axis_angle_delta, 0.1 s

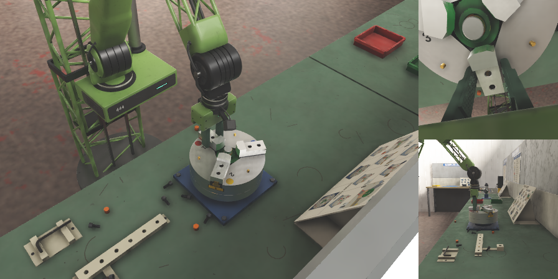R 689 -81 117, 0 0 -100, -5 -100 0, 39. Base. Camera 1163 -586 838, -48 50 -72, 70 71 2

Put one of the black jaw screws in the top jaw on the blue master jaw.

position: 0.0 0.0 0.5; gripper: 4.7
base: 0.0 0.0 0.0
